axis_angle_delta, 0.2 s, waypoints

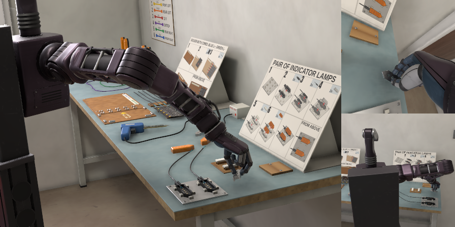R 344 -531 49, 0 -1 -100, 54 -84 1, 8, tips 12 29 104, 19 49 105, 5 51 104, -8 34 51, -17 33 46. Base. Camera -716 -1482 615, 63 73 -26, 74 -67 -7

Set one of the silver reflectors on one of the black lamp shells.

position: -2.1 0.4 3.2; rotation: -0.19 -0.09 0.98 11.7; gripper: 0.0; thumb: 0.3 1.6 -0.6; index: -0.1 -0.6 -0.2; middle: 0.0 -0.6 -0.2; ring: 0.0 0.0 -0.1; little: 0.0 0.0 -0.2
base: 0.0 0.0 0.0
